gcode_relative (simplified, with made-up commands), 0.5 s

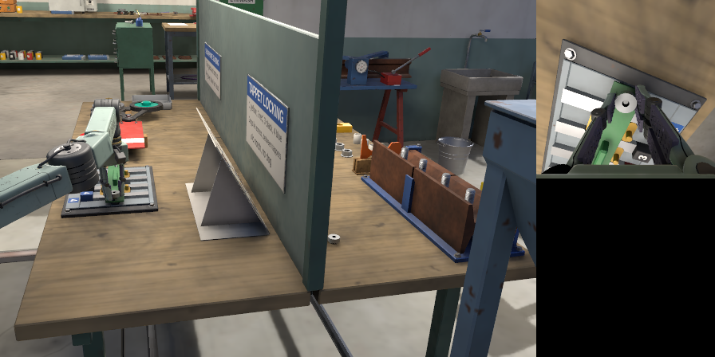R 876 137 57, 0 -1 -100, -91 41 0, 29. Base. Camera -169 -972 675, 81 46 -36, 50 -87 3

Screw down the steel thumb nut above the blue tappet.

G91 G1 X-0.4 Y0.6 Z-0.2 A0.0 B0.1 C-0.5 S40.3
